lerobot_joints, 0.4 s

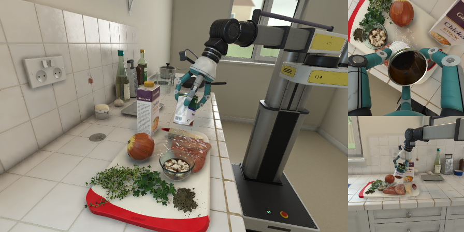R joints 52 145 145 0 -62 128, 572 -664 1101, 28 -37 -89, -96 -7 -28, 60, tips 0 -38 146, 32 18 146, -34 20 146. Torso joints 839. Camera 1113 -636 1282, -91 -11 -40, -15 99 7
{"j1.pos": 51.7, "j2.pos": 145.0, "j3.pos": 145.1, "j4.pos": -0.5, "j5.pos": -62.4, "j6.pos": 127.7, "grip.pos": 42, "thumb_x.pos": 0.0, "thumb_y.pos": -37.9, "thumb_z.pos": 146.1, "index_x.pos": 31.9, "index_y.pos": 18.1, "index_z.pos": 146.1, "middle_x.pos": -34.2, "middle_y.pos": 20.2, "middle_z.pos": 146.5, "t1.pos": 839.3}

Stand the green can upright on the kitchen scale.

{"j1.pos": 55.3, "j2.pos": 143.4, "j3.pos": 143.4, "j4.pos": -7.0, "j5.pos": -71.7, "j6.pos": 115.0, "grip.pos": 32, "thumb_x.pos": 0.0, "thumb_y.pos": -20.9, "thumb_z.pos": 141.0, "index_x.pos": 11.2, "index_y.pos": 6.8, "index_z.pos": 139.1, "middle_x.pos": -11.5, "middle_y.pos": 5.8, "middle_z.pos": 138.4, "t1.pos": 840.0}
